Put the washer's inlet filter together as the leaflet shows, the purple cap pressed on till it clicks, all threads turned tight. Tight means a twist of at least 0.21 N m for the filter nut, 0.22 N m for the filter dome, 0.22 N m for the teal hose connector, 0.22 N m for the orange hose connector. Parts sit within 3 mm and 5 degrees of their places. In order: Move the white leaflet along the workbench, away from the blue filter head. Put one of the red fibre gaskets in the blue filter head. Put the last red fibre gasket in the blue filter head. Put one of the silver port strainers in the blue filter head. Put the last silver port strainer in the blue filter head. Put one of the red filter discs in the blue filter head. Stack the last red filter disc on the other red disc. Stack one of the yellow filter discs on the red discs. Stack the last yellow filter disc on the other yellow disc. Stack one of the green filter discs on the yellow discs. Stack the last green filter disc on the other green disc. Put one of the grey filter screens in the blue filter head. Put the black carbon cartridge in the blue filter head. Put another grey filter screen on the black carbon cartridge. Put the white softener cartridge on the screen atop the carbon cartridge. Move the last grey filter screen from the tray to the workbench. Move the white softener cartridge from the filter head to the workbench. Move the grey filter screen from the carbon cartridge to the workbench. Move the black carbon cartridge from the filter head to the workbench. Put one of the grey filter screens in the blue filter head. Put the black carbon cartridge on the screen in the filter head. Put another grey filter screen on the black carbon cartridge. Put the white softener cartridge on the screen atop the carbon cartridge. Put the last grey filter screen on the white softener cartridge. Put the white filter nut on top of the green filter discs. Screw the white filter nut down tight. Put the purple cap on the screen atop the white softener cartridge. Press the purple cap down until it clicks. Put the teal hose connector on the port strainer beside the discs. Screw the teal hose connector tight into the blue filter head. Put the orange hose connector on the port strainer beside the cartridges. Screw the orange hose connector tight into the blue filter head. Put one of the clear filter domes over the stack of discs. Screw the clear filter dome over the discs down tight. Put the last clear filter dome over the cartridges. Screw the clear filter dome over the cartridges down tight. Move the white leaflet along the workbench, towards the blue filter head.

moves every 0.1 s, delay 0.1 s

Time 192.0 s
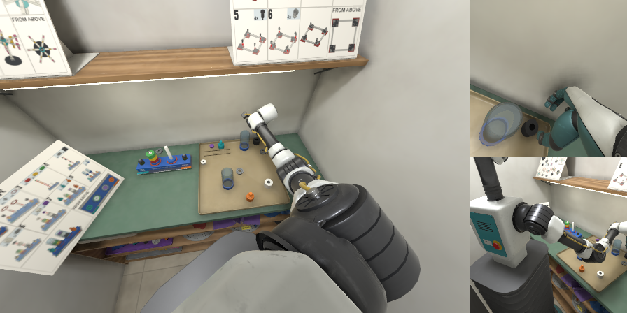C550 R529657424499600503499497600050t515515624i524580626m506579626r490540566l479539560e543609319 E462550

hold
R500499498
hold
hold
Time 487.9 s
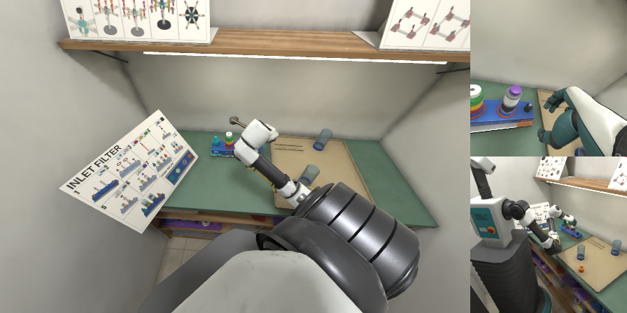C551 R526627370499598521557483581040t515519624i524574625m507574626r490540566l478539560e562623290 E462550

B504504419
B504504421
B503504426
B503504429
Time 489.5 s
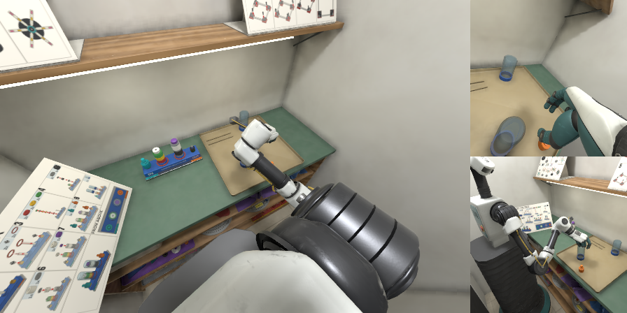C551 R526627370499598521557483581040t515519624i524574625m507574626r490540566l478539560e562623291 E462550

R513514494494508500500
R521523492492510500500
R525528490492510500500t500499500m500501500
R526532489492509500500
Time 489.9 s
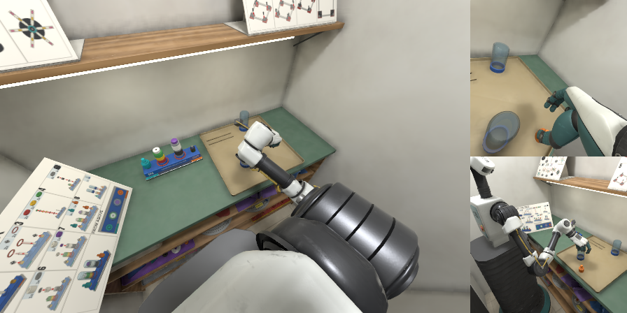C551 R533635367501599512566491575046t515516625i524577626m506577626r490540566l478539560e570619290 E462550

R525532490492509501500
R519529492492509501500
R513525494493508501500
R506516497496505501500
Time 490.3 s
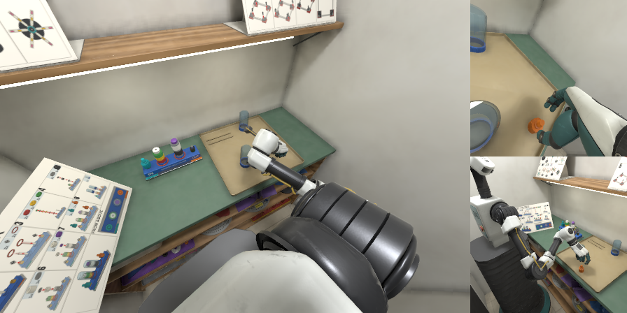C551 R541646364500600503574498568046t515516625i524577626m506577626r490540566l478539560e578614289 E462550

hold
hold
hold
R499510499500502499500
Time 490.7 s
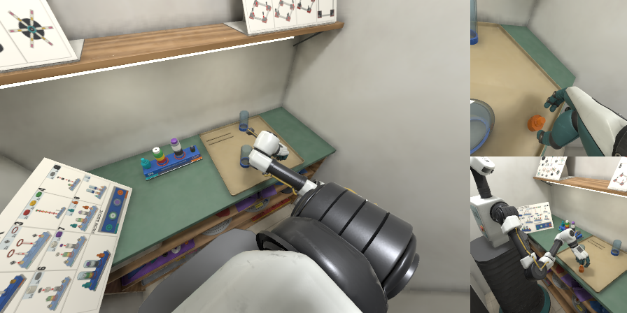C551 R542649363500600500576500566046t515516625i524577626m506577626r490540566l478539560e578614289 E462550

R499521499500504499500
R499525498500504500500
R499522499500502500500
R499517499
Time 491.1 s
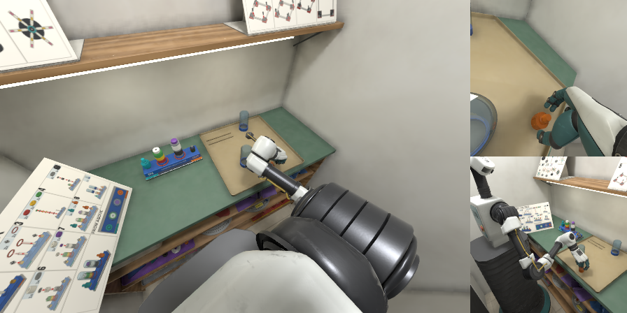C551 R542657363500600500578500562046t515516625i524577626m506577626r490540566l478539560e573620285 E462550

R499513499
R499507500
hold
hold
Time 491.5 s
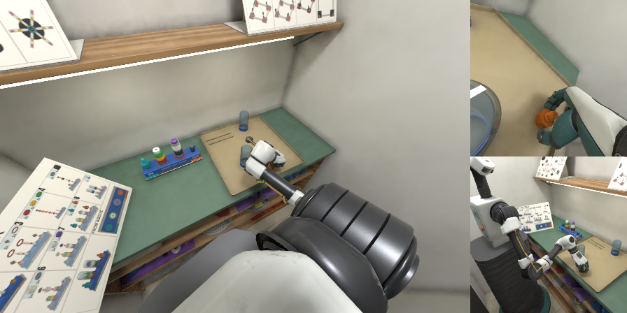C551 R542662363500600500578500562046t515516625i524577626m506577626r490540566l478539560e570622282 E462550

hold
Rt500506500i500493500m500495500
hold
Rt500506500i500493500m500494500
Rt500505500i500493500m500494500
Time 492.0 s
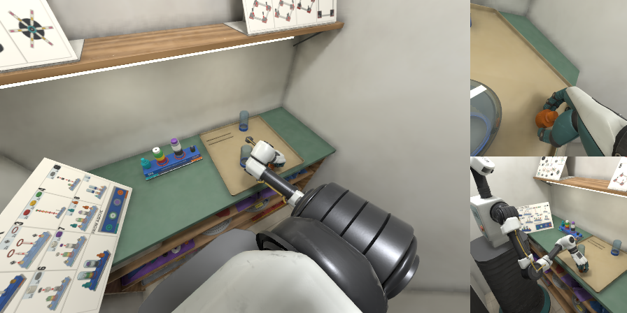C551 R542662363500600500578500562036t515521625i524571626m506573626r490540566l478539560e570622282 E462550

Rt500505500i500493500m500494500
Rt500505500i500492500m500494500
Rt500502499i499497499m500499499
Rt501507498i499496498m500498498r500500499l501500498
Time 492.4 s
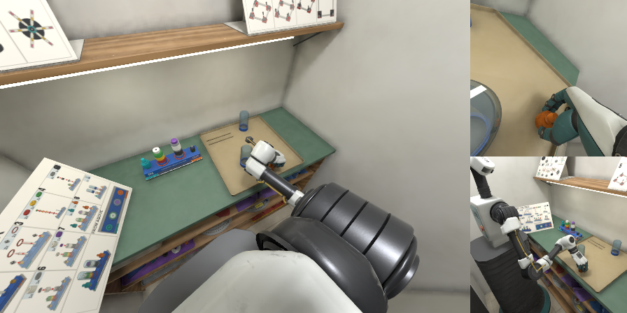C551 R542662363500600500578500562028t515523625i525565627m506567626r490540566l478539560e570622282 E462550

Rt501512497i499495498m500497498r500500497
Rt501511498l501500497
R499494499r500500497
R499484499500499500500m500496499r500500497l500500497
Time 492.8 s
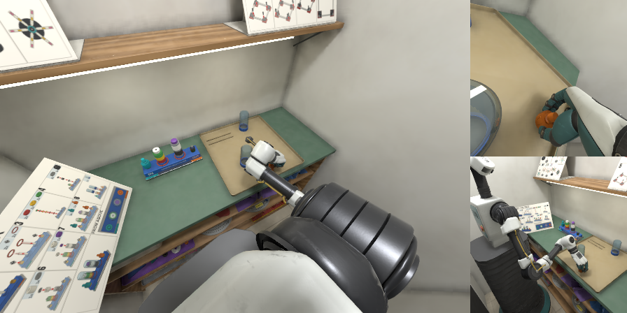C551 R542662363500600500578500562027t515524624i524565626m506568625r490540563l479539557e571622282 E462550

R497472501500497500500r500500497
R495461503500493500500
R489454507500488500500r500500497l500501498
R482449512500484500500
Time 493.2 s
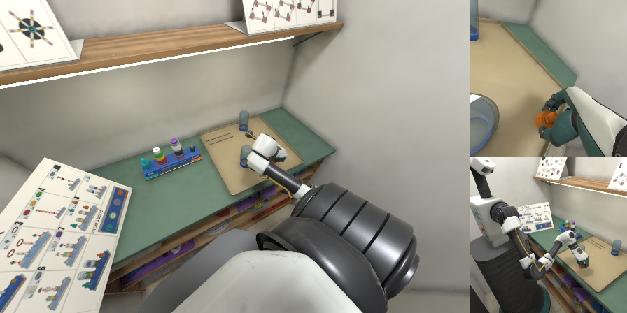C551 R541648364500600500572500569027t515524624i524565626m506568625r490540560l479540554e577615289 E462550

R473451517500481500500
R465455522500480500500r500501498l500501498
R459463525500480500500
R453469527500480500500
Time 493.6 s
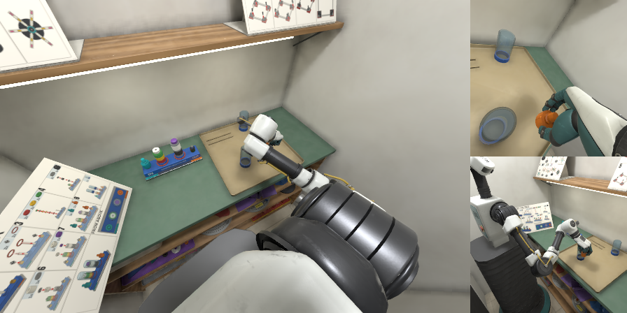C551 R528631372500600500552500585027t515524624i524565626m506568625r491541557l478541552e568615299 E462550

R450476526500480499500r499501499l500501499
R447480525500479499500
R445484523501479500500
R444489520501480500500r500502499
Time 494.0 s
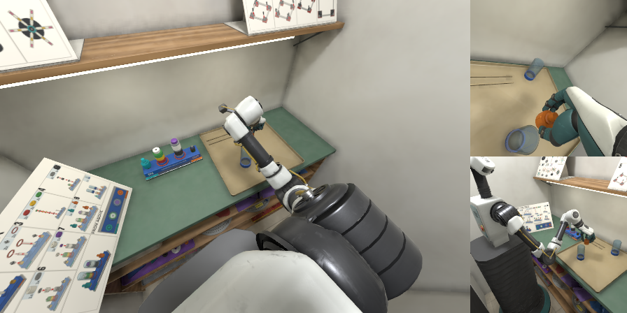C551 R509623382500600499527500596027t515524624i524565626m506568625r490542556l478542551e539622305 E462550

R443493516501480500500
R441496513500480500500
R441499510501479500500
R441502506501480501500
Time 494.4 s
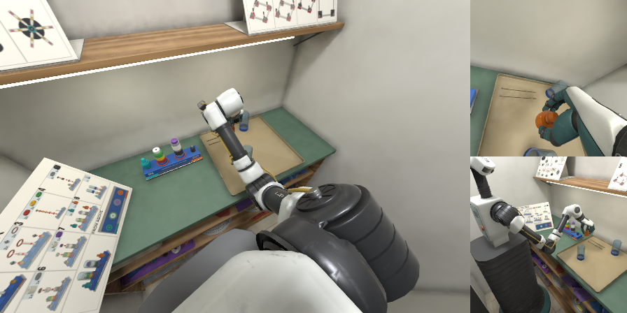C551 R486622388501600500500500600027t515524624i524565626m506568625r490543556l478542551e517620306 E462550

R441506502501480501500
R441509499500479501500
R443512497500479500500
R446515495501479501500
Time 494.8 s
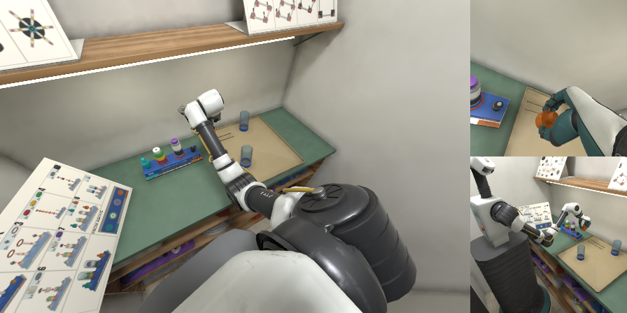C551 R463626388501600499472501596027t515524624i524565626m506568625r490543556l478542551e502617304 E462550

R451519493501480501500
R456522492500480501500
R464525493500480501500
R474528495500480501500
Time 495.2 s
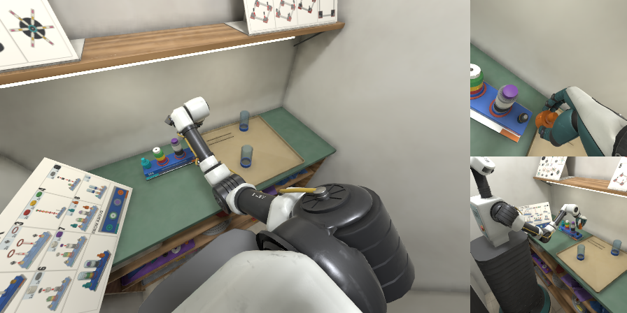C551 R445634386500600500446500584027t515524624i524565626m506568625r490543556l478542551e494615301 E462550

R485525496500484501500
R494514498
R499504498501497500500
R501499498
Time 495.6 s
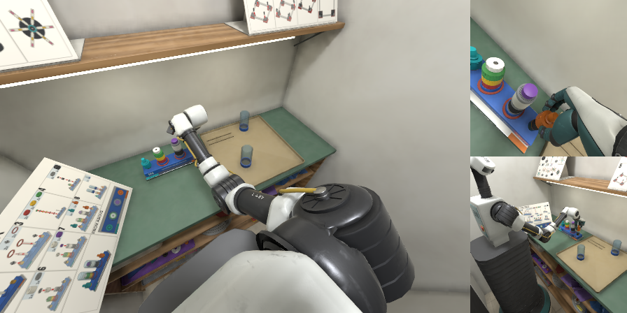C551 R441641385500600500435500576027t515524624i524565626m506568625r490543556l478542551e495615301 E462550

hold
hold
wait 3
R501498498
R502498498
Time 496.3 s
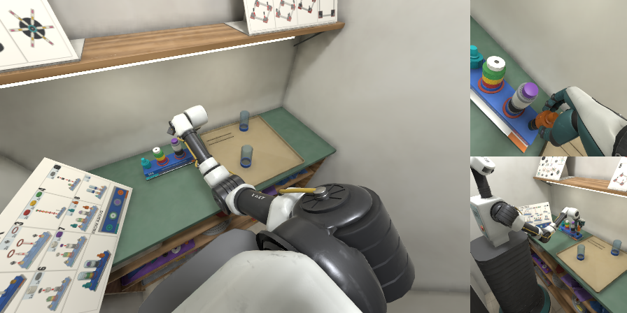C551 R442641385500600500434500576027t515524624i524565626m506568625r490543556l478542551e495615301 E462550

hold
hold
hold
R499500498
R499502497
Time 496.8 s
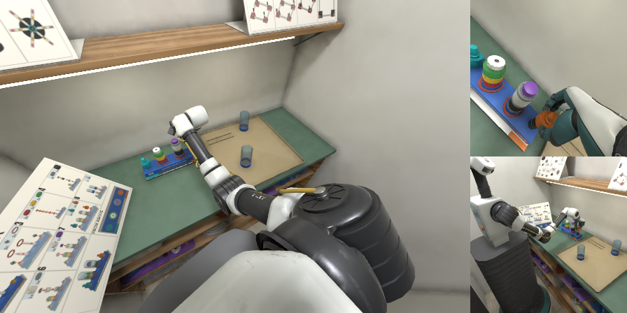C551 R442641385500600500434500576027t515524624i524565626m506568625r490543556l478542551e495616301 E462550

R499505496
R499506497
R499510498
R500513499
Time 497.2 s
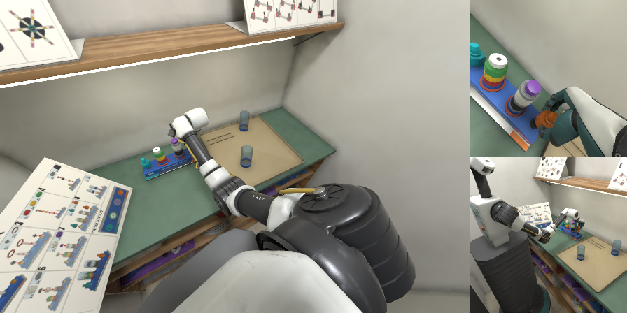C551 R442644384500600500434500576027t515524624i524565626m506568625r490543556l478542551e496616300 E462550

R500514499
R500511499
R500506498
hold
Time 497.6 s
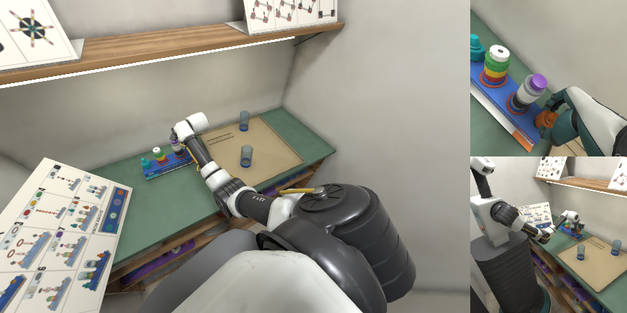C551 R442650384500600500434500576027t515524624i524565626m506568625r490543556l478542551e496617299 E462550

hold
R500499499500520500500t501513497i498492498m500495499
R500499499500540500500
R500499498500552500500t501514497
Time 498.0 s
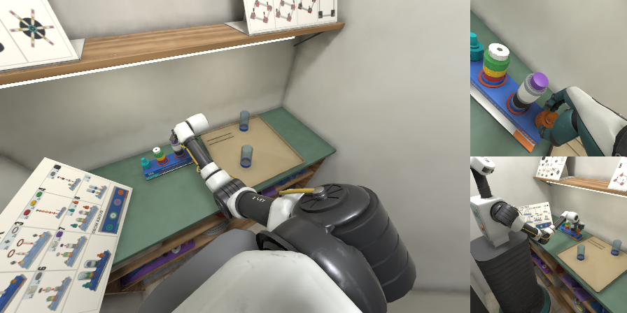C551 R442650384500600500447500585027t515525624i524565626m506568625r490543556l478542551e493617296 E462550

R500499498500553500500t502513497m500494498
R500499498500554499500
R500499498500553499500
R500499498501548499500
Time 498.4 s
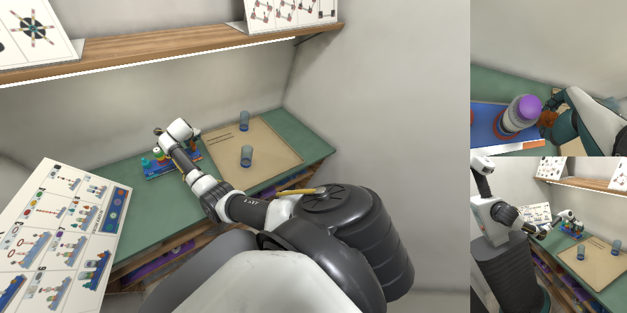C551 R442650385500600500516500599027t515525624i524566626m506568625r490543556l478542551e483610296 E462550

R500499498500542499500
R500499497500535499500
R500499497500521500500
R500499497500508500500
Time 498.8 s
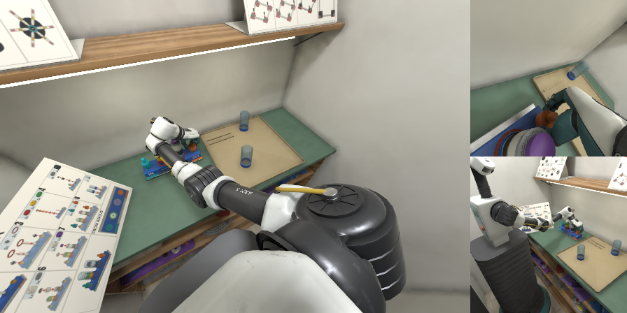C551 R442650385500600500564500577027t515525624i524566626m506568625r490543556l478542551e476598302 E462550

hold
hold
Rt501509498i499494498m500495499
R500499497499498500500t500503500i500498500m500499500
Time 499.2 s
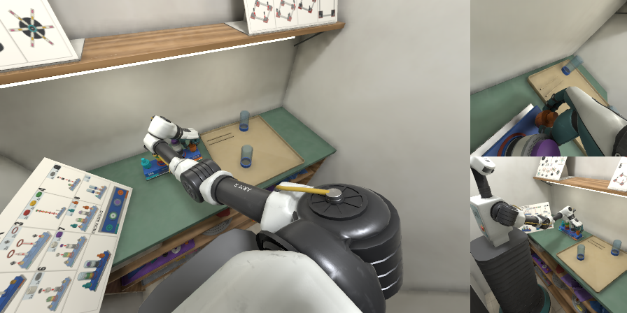C551 R442650385500600501567500575027t516525624i524566626m506568625r490543556l478542551e476597302 E462550

R501499498499495500500t500499500i500501500m500501500
R502499499500490500500t500496500i500503500m500503500
R502499499500478500500t499495500i499505500m500505500
R501499499500465500500m500504500
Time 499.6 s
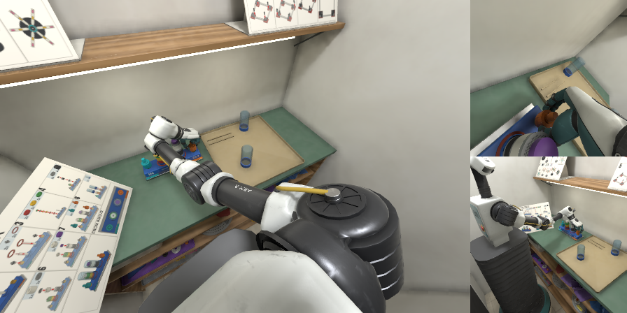C551 R442650385500600500559500581032t516522624i524569626m507571626r490543556l478542551e478603300 E462550

R500498499500455500500i500504500m500501500r500499501l500500501
R500498499501449500500t500501500r500498504l501498503
R501497500501446501500t500501500l501497504
R500498499500444501500r500499506l500499504
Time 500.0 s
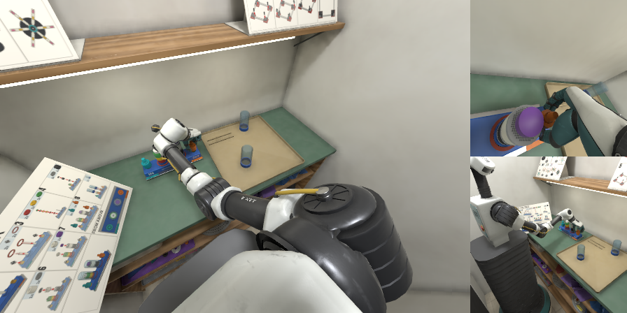C551 R442650385500600499511501599038t515520625i524573626m507573626r490542557l478542552e485612295 E462550

R500498499500444500500l500499502
R500498499500444500500i499499499r500500504l500500502
R500497499500443501500
R499497499500443501500r500500502l500500502
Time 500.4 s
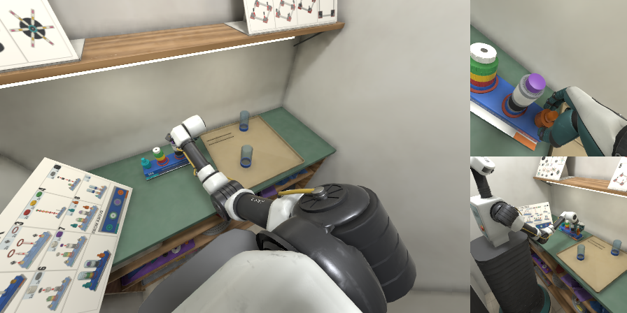C551 R442650385501600500433501574037t515521625i524573626m507573626r490541564l478540557e498617301 E462550

R499497499500444501500
R500497499499446501500r500499501l500500502
R500496499499456501500r500499501l501500501
R500497498499475501500l501500501
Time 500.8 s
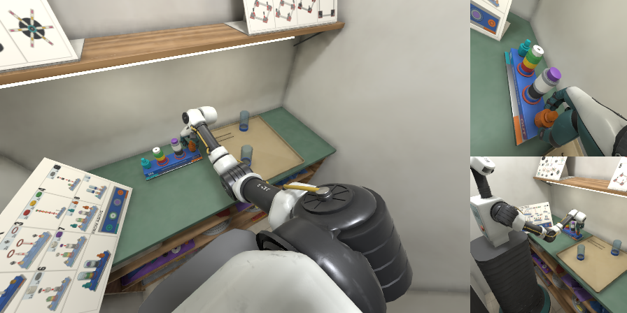C551 R442650385501600501400501510037t515521625i523572625m507573626r490540565l478540559e500606315 E462550

R500497498
hold
R501497499500500500500
hold
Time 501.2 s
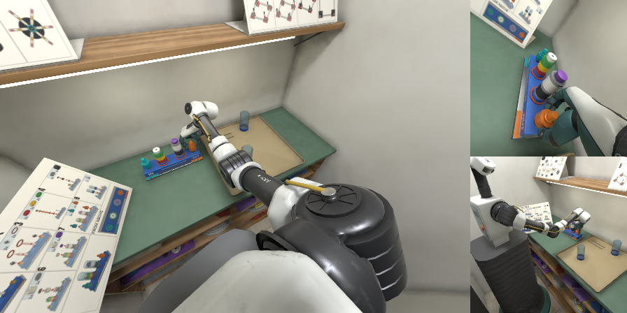C551 R442650385500600500400500496037t515521625i523572625m507573626r490540566l479539559e500604317 E462550

hold
Rt500505500i500496500m500494500
Rt500506500
Ri500499500m500494500
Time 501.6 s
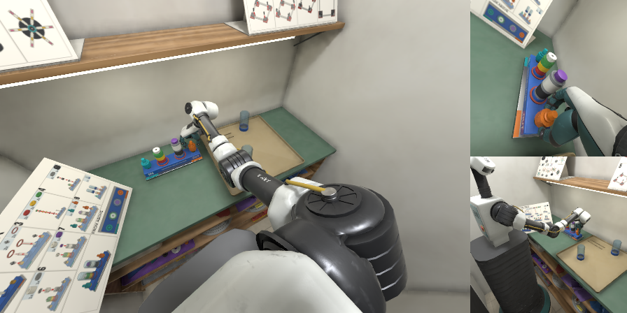C551 R442650385500600500400500496033t515523625i523571625m507570626r490540566l479540559e500603317 E462550

R500498498t500501500m500498499
Rt500506498i500497499m500496498r500500499
Rt500511497i500494499m499494497r500500497l500500498
R500498498500502500500t501513497i500493499m499492498
R500498499500518500500r500500497l501500497
R500498499500538500500m500493498r500500497
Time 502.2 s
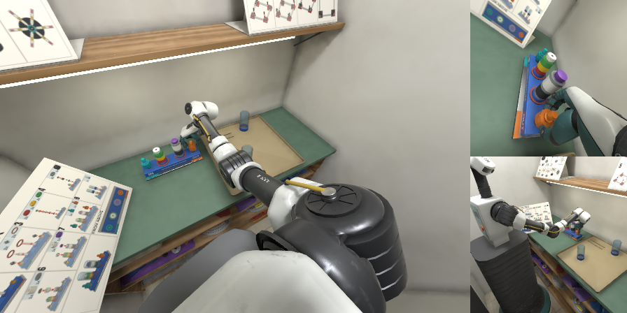C551 R442650385500600500400500503029t515525624i524569625m506568626r490540563l479540557e500606315 E462550

R500499498501552500500t501513497i499495499r500500497l501501498
R500499498501557500500r500500497l500500498
R500498499500558500500
R499498499500558499500r500501497l500500498
